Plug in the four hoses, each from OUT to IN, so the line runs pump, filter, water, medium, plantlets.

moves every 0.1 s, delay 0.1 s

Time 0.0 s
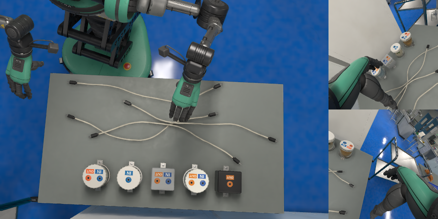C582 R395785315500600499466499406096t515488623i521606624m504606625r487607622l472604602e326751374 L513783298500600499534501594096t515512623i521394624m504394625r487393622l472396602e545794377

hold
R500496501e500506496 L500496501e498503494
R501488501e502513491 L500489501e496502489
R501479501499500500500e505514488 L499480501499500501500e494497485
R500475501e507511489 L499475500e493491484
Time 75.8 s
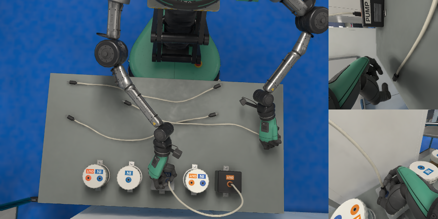C582 R507838228548568445425499434003t518534606i518558608m507545562r489543556l478542550e457796342 L618856271569568474535500594014t517474606i517433608m506457574r490460566l478461560e637800375

Rt502523486i505479485
hold
R501500500
R501498499
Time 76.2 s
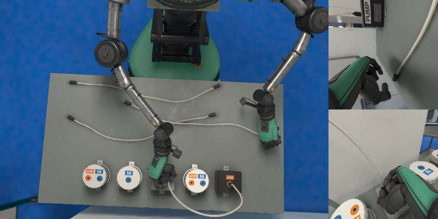C582 R507838228548568445425499434003t518534607i518558608m507545562r489543556l478542550e457796342 L618856272568568474535500594014t517474606i517433608m506457574r490460566l478461560e637800375

R501497499
R500497499t502521487i505480486
R500499500t501517490i504484489r500501499
R500501500t501512493i503488492m500501499l500500499
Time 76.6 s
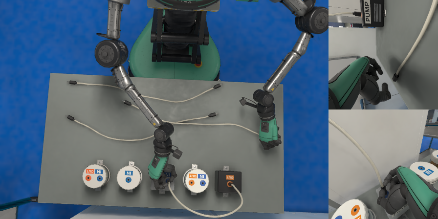C582 R508838228548568445425499434003t518534607i518558608m507545562r489543556l478542550e457796342 L618856271568568474535500594014t517474606i517433608m506457574r490460566l478461560e637800375

R500503500t500510494i502490493
R500504500l500500501
R499504499t500511494i499489493m500499501r500500501
Rt501514493i503486492
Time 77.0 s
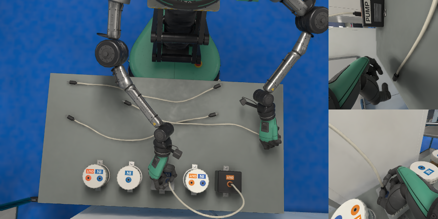C582 R508838228548568445425499434003t518534606i518558607m507546561r490544555l478542550e457796342 L618856272568568474535500594014t517474606i517433608m506457574r490460566l478461560e637800375

Rt501516491i503484490
Rt501518490i504482489
Rt501520488i504481487
Rt501521487i504480486
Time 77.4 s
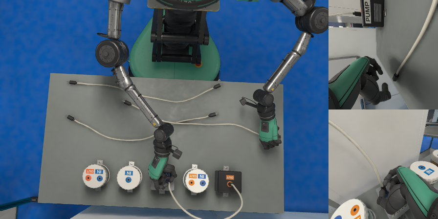C582 R508838228548568445425499434003t519534606i519558608m507545562r490544556l478542551e457796342 L618856272569568474535500594014t517474606i517433608m506457574r490460566l478461560e637800375

Rt502522486i505479485
hold
Ri505479485
hold
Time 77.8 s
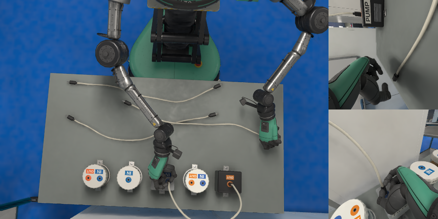C582 R507838228548568445425499434003t519534606i518558607m507545562r490544556l478542551e457796342 L618856272568568474535500594014t517474606i517433608m506457574r490460566l478461560e637800375

hold
R500503501
R500504502
R500506502
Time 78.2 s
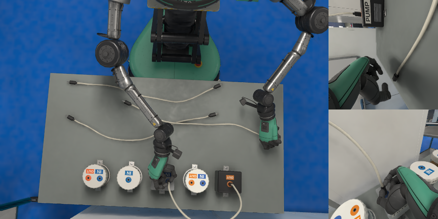C582 R507838228548568444425499434003t519534606i518558607m507545562r490544556l478542551e457797342 L618856272568568474535500594014t517474606i517433608m506457574r490460566l478461560e637800375

R500507502
R500508501
R500508501
R501506501
